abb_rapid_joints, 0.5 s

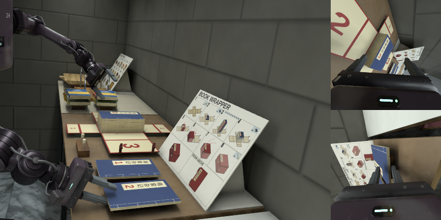R joints -1 57 -13 76 -17 15 -42, 592 -452 38, 86 29 -42, -40 -13 -91, 32. L joints 100 96 -121 123 -18 0 -15, 498 279 179, 68 -46 -57, 48 -32 82, 110. Torso joints 742. Base. Camera 650 -1186 457, 9 97 -24, 99 -6 11
T_ROB_R: MoveAbsJ [-1.0,57.0,-13.3,75.5,-16.7,15.3,-41.5], vmax, fine, tool0;
T_ROB_R: g_MoveTo 32.1;
T_ROB_L: MoveAbsJ [100.1,96.4,-121.1,123.4,-18.4,-0.3,-14.8], vmax, fine, tool0;
T_ROB_L: g_MoveTo 110.0;
Set_torso [741.7];
Set_base [0.0,0.0,0.0];

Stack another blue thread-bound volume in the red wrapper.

T_ROB_R: MoveAbsJ [-4.1,56.2,-10.4,76.9,-12.8,18.4,-41.6], vmax, fine, tool0;
T_ROB_R: g_MoveTo 22.2;
Set_base [-0.1,-0.1,0.0];
